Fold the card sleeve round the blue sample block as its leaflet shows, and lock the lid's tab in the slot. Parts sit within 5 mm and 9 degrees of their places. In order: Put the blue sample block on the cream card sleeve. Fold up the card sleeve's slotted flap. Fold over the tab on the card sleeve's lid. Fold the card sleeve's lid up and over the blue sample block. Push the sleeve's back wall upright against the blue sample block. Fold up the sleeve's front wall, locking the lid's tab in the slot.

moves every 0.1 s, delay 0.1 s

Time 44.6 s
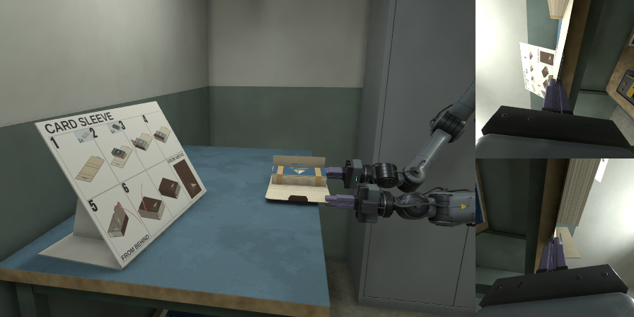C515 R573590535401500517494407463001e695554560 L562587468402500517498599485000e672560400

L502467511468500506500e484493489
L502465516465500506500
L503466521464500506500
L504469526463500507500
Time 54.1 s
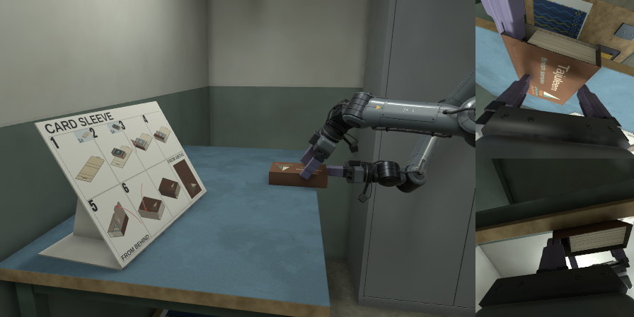C515 R573586530402500518482500402000e685549563 L556578512451584524483518403094e633530427

R488500502 L523471483
R486500503e490496497 L524478483
R486500503 L518486487
R485499503 L509493494
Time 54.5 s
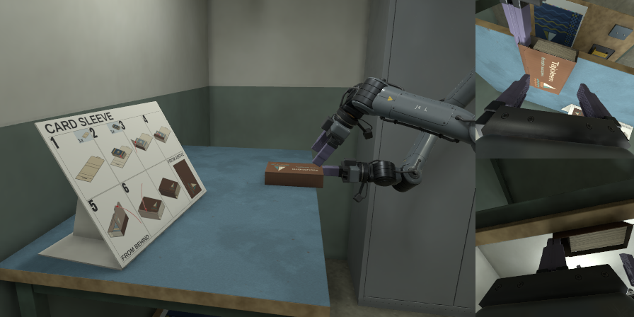C515 R568587531402500517483500402000e682548561 L564567506450584524483517403094e638537423

R487500502500500500514 L502498498
R493500501
hold
hold
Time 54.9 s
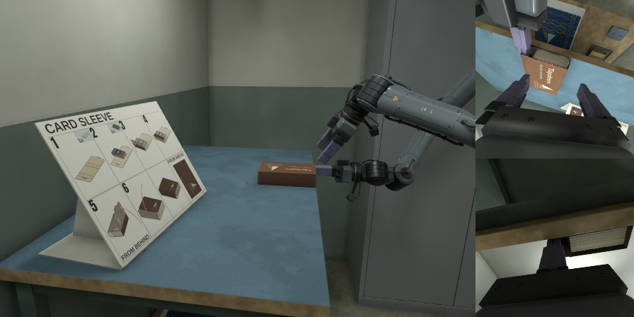C515 R563586531402500517483500402010e680548560 L566566505451584524483517403094e638537423

R502500500
R509500499
R517500497
R527501496
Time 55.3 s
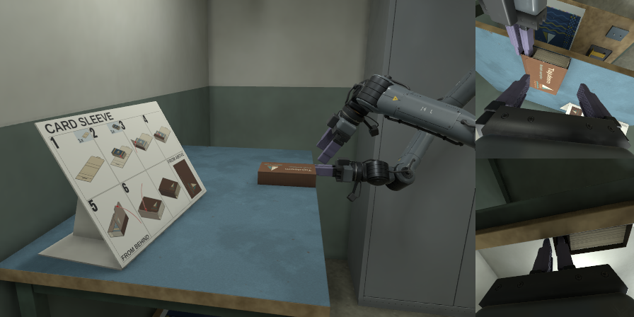C515 R566586531402500517483500402015e682548561 L566566505451584524483517403094e638537423

R533500495500500500540
R533495499500500500540e516499516
R530489503500500500540e514495519
R522488506500500500540e512495516
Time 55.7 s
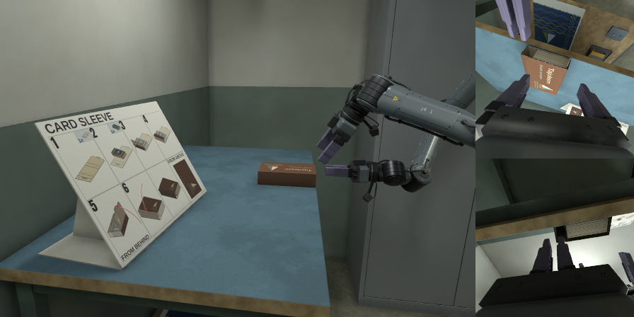C515 R580585530402500517483500402015e690548568 L566566505451584523483517403094e638537423

R515491504500500501540e508496511
R508495502500500501500
R502498501
hold
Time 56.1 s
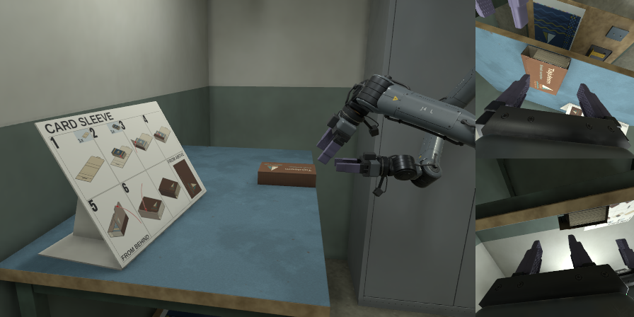C515 R586582532401500517483500401055e692547572 L566566505451584523483517403094e638537423

hold
hold
hold
hold
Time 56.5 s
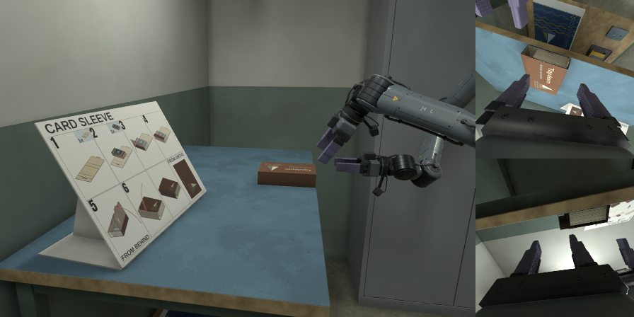C515 R585582532402500517483500402056e692547571 L566566505451584524483517403094e638537423

hold
hold
hold
hold
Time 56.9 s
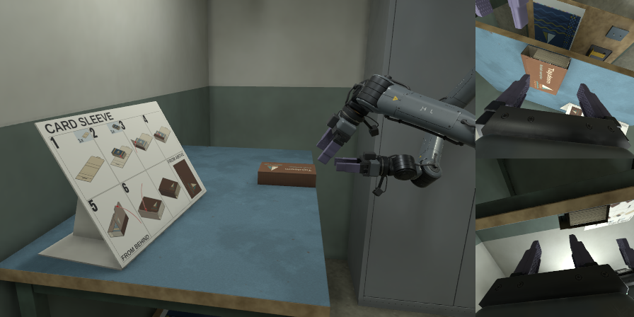C515 R585581532402500517483500402056e692547571 L566566505451584524483517403094e638537423

hold
hold
hold
hold
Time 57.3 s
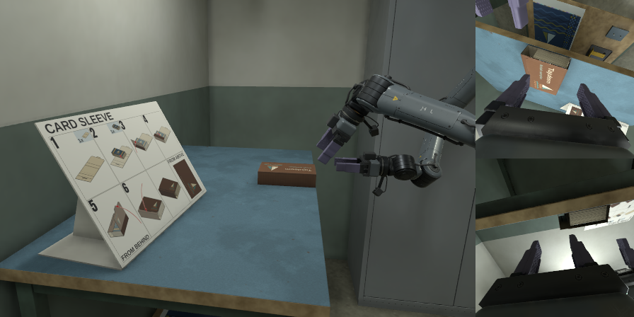C515 R585581532402500517483500402056e692547571 L566566505451584524483517403094e638537423

done
